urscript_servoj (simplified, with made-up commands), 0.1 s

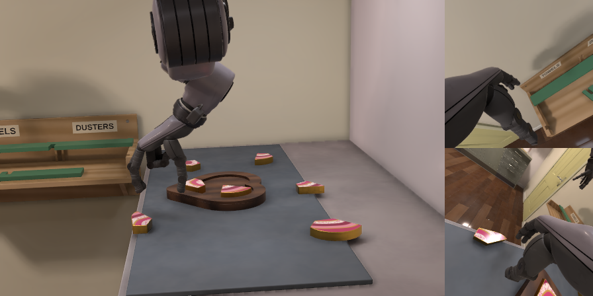R joints -37 6 120 42 -72 -79, 172 -194 69, 1 0 -100, 28 96 0, 65, tips 15 7 125, 24 87 125, 5 86 125, -11 40 66, -27 38 59. L joints 22 23 87 23 -73 -1, 592 425 264, 0 0 -100, -100 0 0, 96, tips 15 12 123, 26 -105 124, 5 -106 125, -16 -106 122, -40 -102 103. Torso joints 741. Camera -958 -253 404, 97 -5 -23, -6 -100 -4
right: servoj([-0.6513, 0.1102, 2.0884, 0.7245, -1.2538, -1.3863])
right: rq_move(83)
right: set_thumb([0.015, 0.007, 0.125])
right: set_index([0.024, 0.087, 0.125])
right: set_middle([0.005, 0.086, 0.125])
right: set_ring([-0.011, 0.040, 0.066])
right: set_little([-0.027, 0.038, 0.059])
left: servoj([0.3921, 0.4048, 1.5157, 0.4099, -1.2667, -0.0219])
left: rq_move(0)
left: set_thumb([0.015, 0.012, 0.123])
left: set_index([0.026, -0.105, 0.124])
left: set_middle([0.005, -0.106, 0.125])
left: set_ring([-0.016, -0.106, 0.122])
left: set_little([-0.040, -0.102, 0.103])
set_torso([0.741])

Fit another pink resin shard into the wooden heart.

right: servoj([-0.6819, 0.0125, 2.0775, 0.6645, -1.3700, -1.5956])
right: rq_move(84)
right: set_middle([0.005, 0.087, 0.125])
